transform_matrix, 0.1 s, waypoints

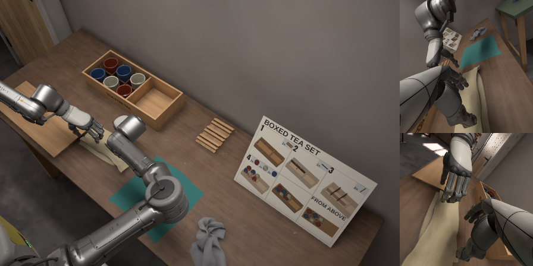R 623 84 83, 1 3 -100, 30 95 4, 71, tips 11 7 134, 25 94 135, 7 94 135, -11 95 131. L 533 202 84, 2 -4 -100, -43 90 -4, 71, tips 12 -7 134, 25 -94 136, 7 -95 135, -11 -95 132. Base. Camera 220 -686 1300, 42 38 -83, 65 -76 -2
right matrix: -0.954 0.299 0.013 0.623 0.300 0.953 0.035 0.084 -0.002 0.037 -0.999 0.083; gripper: 0.071; thumb: 0.011 0.007 0.134; index: 0.025 0.094 0.135; middle: 0.007 0.094 0.135; ring: -0.011 0.095 0.131
left matrix: -0.901 -0.434 0.017 0.533 -0.435 0.900 -0.039 0.202 0.002 -0.043 -0.999 0.084; gripper: 0.071; thumb: 0.012 -0.007 0.134; index: 0.025 -0.094 0.136; middle: 0.007 -0.095 0.135; ring: -0.011 -0.095 0.132
base: 0.000 0.000 0.000

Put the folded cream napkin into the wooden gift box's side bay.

right matrix: -0.993 0.118 0.007 0.628 0.118 0.993 0.027 0.110 -0.004 0.028 -1.000 0.076; middle: 0.007 0.095 0.135
left matrix: -0.964 -0.264 0.004 0.537 -0.264 0.964 -0.022 0.181 0.002 -0.023 -1.000 0.076; thumb: 0.011 -0.007 0.134; ring: -0.011 -0.096 0.132
base: 0.000 -0.001 0.000
